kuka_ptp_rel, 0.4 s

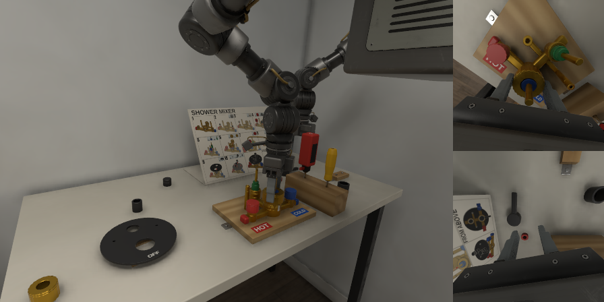R joints 85 26 -124 84 -53 -1 44, 539 -260 113, 0 0 -100, -97 -26 0, 40. L joints 80 -3 -127 102 -55 -17 44, 363 36 82, 0 -1 -100, 52 -85 1, 59. Torso joints 917. Base. Camera -74 506 386, 79 -54 -29, -56 -83 4

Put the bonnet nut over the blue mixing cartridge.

L: PTP_REL {A1 -0.21, A2 0.14, A3 0.30, A4 -0.20, A5 -0.35, A6 0.22, A7 -45.11}
L: GRIP(53.5)
